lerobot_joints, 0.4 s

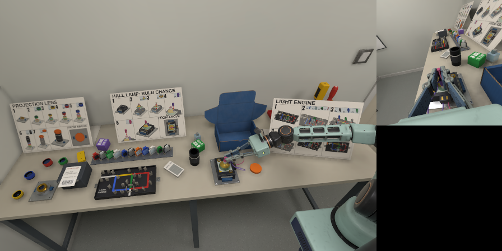R joints 50 94 69 114 -25 26 -87, 425 302 112, -7 93 -35, 100 7 0, 12. Torso joints 441. Base. Camera -171 510 896, 73 -3 -68, -9 -99 -5
{"j1.pos": 49.7, "j2.pos": 93.9, "j3.pos": 69.4, "j4.pos": 114.5, "j5.pos": -24.9, "j6.pos": 25.7, "j7.pos": -86.5, "grip.pos": 8, "t1.pos": 440.7, "forward.pos": 0.0, "left.pos": 0.0, "turn_left.pos": 0.0}

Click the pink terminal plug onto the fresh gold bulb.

{"j1.pos": 48.9, "j2.pos": 92.2, "j3.pos": 69.0, "j4.pos": 114.5, "j5.pos": -25.0, "j6.pos": 25.4, "j7.pos": -85.4, "grip.pos": 0, "t1.pos": 439.6, "forward.pos": -0.1, "left.pos": -0.1, "turn_left.pos": 0.0}
